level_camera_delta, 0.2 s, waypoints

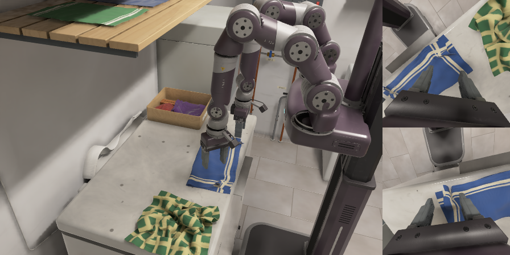R 226 742 1133, 1 100 0, -34 0 -94, 62. L 98 718 886, 0 100 0, -91 0 -42, 62. Base. Camera 812, 1 54 84, 100 -2 0

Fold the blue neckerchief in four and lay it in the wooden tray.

R499496495501500501500 L492497507500518500500 B500500500
